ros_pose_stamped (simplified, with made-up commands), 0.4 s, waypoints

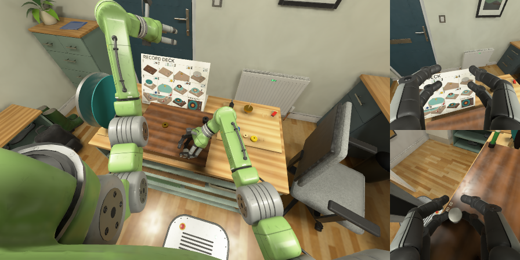R 410 155 91, -37 59 -72, 86 51 -1, 21, tips 18 -18 147, 18 19 147, -18 19 147, -18 -19 146. L 722 302 448, 87 -20 -45, -22 -97 0, 52, tips 18 34 146, 18 -34 147, -18 -35 147, -18 35 147. Base. Head 15 54. Camera 105 20 712, 57 15 -81, 26 -97 0
right_pose: {position: {x: 0.4101, y: 0.1554, z: 0.0905}, orientation: {x: -0.459, y: -0.806, z: -0.179, w: 0.329}}
right_gripper: {position: 0.0210}
right_thumb: {thumb_x: 0.0184, thumb_y: -0.0181, thumb_z: 0.1465}
right_index: {index_x: 0.0184, index_y: 0.0188, index_z: 0.1466}
right_middle: {middle_x: -0.0184, middle_y: 0.0189, middle_z: 0.1465}
right_ring: {ring_x: -0.0184, ring_y: -0.0187, ring_z: 0.1465}
left_pose: {position: {x: 0.7221, y: 0.3020, z: 0.4485}, orientation: {x: 0.847, y: -0.096, z: 0.520, w: 0.059}}
left_gripper: {position: 0.0525}
left_thumb: {thumb_x: 0.0184, thumb_y: 0.0340, thumb_z: 0.1463}
left_index: {index_x: 0.0184, index_y: -0.0344, index_z: 0.1466}
left_middle: {middle_x: -0.0184, middle_y: -0.0346, middle_z: 0.1467}
left_ring: {ring_x: -0.0184, ring_y: 0.0346, ring_z: 0.1469}
base: {forward: 0.0000, left: 0.0000, turn_left: 0.000}
head: {pan: 0.260, tilt: 0.942}

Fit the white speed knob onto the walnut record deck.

right_pose: {position: {x: 0.4102, y: 0.1554, z: 0.0902}, orientation: {x: -0.459, y: -0.805, z: -0.180, w: 0.329}}
right_gripper: {position: 0.0374}
right_thumb: {thumb_x: 0.0184, thumb_y: -0.0271, thumb_z: 0.1465}
right_index: {index_x: 0.0184, index_y: 0.0268, index_z: 0.1466}
right_middle: {middle_x: -0.0184, middle_y: 0.0184, middle_z: 0.1445}
right_ring: {ring_x: -0.0184, ring_y: -0.0189, ring_z: 0.1444}
left_pose: {position: {x: 0.7222, y: 0.3020, z: 0.4483}, orientation: {x: 0.847, y: -0.096, z: 0.520, w: 0.059}}
left_gripper: {position: 0.0523}
left_thumb: {thumb_x: 0.0184, thumb_y: 0.0347, thumb_z: 0.1462}
left_index: {index_x: 0.0184, index_y: -0.0342, index_z: 0.1466}
left_middle: {middle_x: -0.0184, middle_y: -0.0342, middle_z: 0.1467}
left_ring: {ring_x: -0.0184, ring_y: 0.0348, ring_z: 0.1468}
base: {forward: 0.0000, left: 0.0001, turn_left: 0.000}
